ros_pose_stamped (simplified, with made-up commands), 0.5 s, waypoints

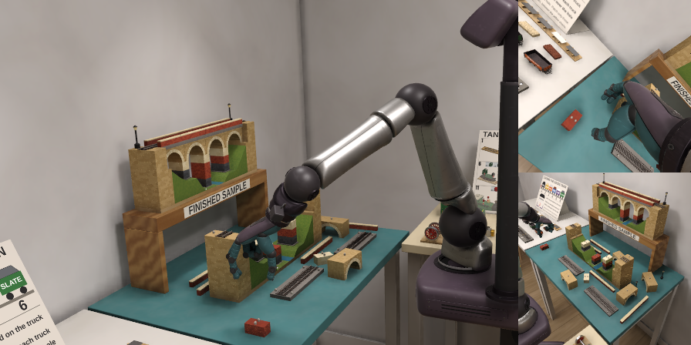R 444 416 127, 1 2 -100, 99 17 2, 63, tips 15 8 124, 24 85 126, 7 86 125, -10 40 66, -22 39 59. Camera -161 1477 643, 46 -86 -23, -88 -46 -6
pose: {position: {x: 0.4437, y: 0.4163, z: 0.1275}, orientation: {x: -0.645, y: -0.764, z: -0.013, w: 0.003}}
gripper: {position: 0.0626}
thumb: {thumb_x: 0.0147, thumb_y: 0.0079, thumb_z: 0.1243}
index: {index_x: 0.0238, index_y: 0.0853, index_z: 0.1256}
middle: {middle_x: 0.0066, middle_y: 0.0858, middle_z: 0.1251}
ring: {ring_x: -0.0101, ring_y: 0.0398, ring_z: 0.0660}
little: {little_x: -0.0217, little_y: 0.0389, little_z: 0.0592}

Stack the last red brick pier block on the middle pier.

pose: {position: {x: 0.4277, y: 0.4453, z: 0.0552}, orientation: {x: -0.723, y: -0.691, z: 0.000, w: 0.000}}
gripper: {position: 0.0624}
thumb: {thumb_x: 0.0148, thumb_y: 0.0080, thumb_z: 0.1243}
index: {index_x: 0.0238, index_y: 0.0854, index_z: 0.1256}
middle: {middle_x: 0.0065, middle_y: 0.0860, middle_z: 0.1251}
ring: {ring_x: -0.0101, ring_y: 0.0398, ring_z: 0.0659}
little: {little_x: -0.0214, little_y: 0.0388, little_z: 0.0592}
